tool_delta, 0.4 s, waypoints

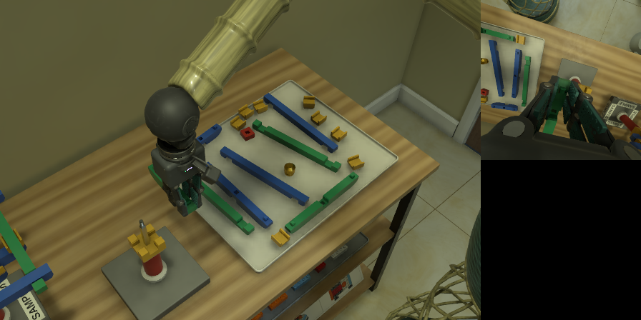R -109 852 600, 0 100 0, -78 0 -63, 19. Base. Camera 1147, 0 78 63, 100 0 0

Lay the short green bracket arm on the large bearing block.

R505577482499499500491 B500500500
